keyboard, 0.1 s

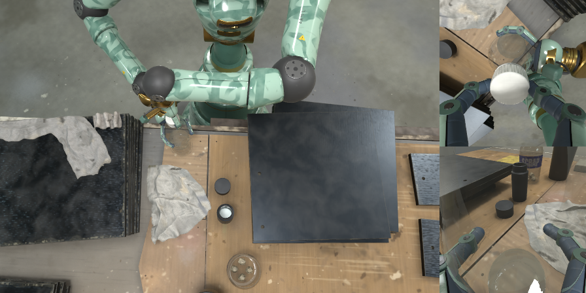R -105 873 299, 57 27 -78, -80 -3 -60, 51, tips 0 -30 96, 0 31 96. L -117 764 313, -1 100 0, -57 0 82, 25, tips 0 16 95, 0 -20 95. Camera 978, 0 95 30, 100 0 0

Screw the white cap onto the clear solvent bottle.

R> x15 L> d1 e11 x15
